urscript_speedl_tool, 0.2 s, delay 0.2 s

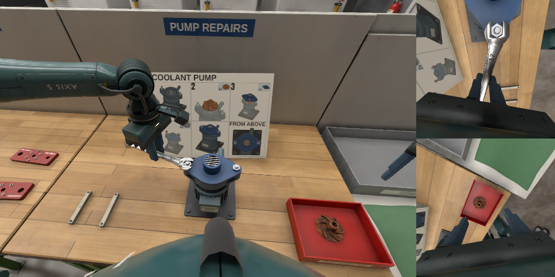R 380 298 165, 0 100 -2, 56 -1 -83, 80. L -137 369 317, -1 100 -1, -41 -1 -91, 17. Base. Head 3 45. Camera 532, 0 70 71, 100 0 0

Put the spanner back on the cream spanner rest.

speedl(in_tool([0.000, 0.000, 0.000, 0.00, 0.00, 0.00]), a=5) # right
rq_move(70) # right
speedl(in_tool([-0.061, 0.019, -0.060, 0.00, 0.00, 0.00]), a=5) # left
rq_move(253) # left
set_base([-0.002, 0.000, 0.00])
set_head([0.00, 0.00])
